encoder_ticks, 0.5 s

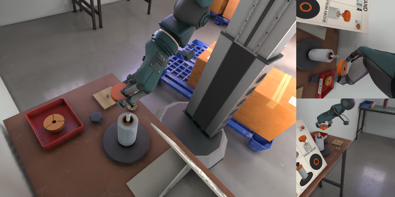R joints -9 59 117 -47 -53, 598 66 990, 48 -41 -77, 66 75 1, 34, tips 15 13 124, 15 78 125, 6 45 63. Torso joints 881. Camera 749 328 1329, -43 -49 -76, -83 55 12
1947,2714,3374,1508,1445,34,15,13,124,15,78,125,6,45,63,881

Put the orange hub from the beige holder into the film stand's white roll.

1900,2722,3350,1522,1449,19,16,34,121,17,58,122,6,45,63,881
